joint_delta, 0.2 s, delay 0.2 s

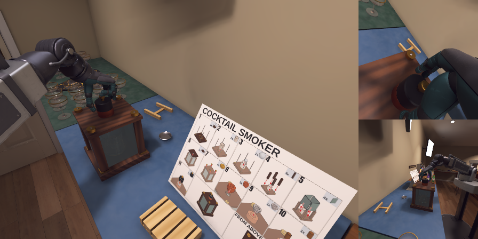R joints -23 102 36 -8 -65 14, 623 230 1110, 0 0 -100, 99 17 0, 74, tips 15 3 122, 24 92 122, 6 92 123, -9 30 74, -17 31 64. Torso joints 706. Base. Camera 293 -368 1457, 65 52 -56, 61 -79 -2

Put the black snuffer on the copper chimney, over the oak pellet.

R500503500500497500499t500501500i500500500m500501500r500501503l499501506 B500500500
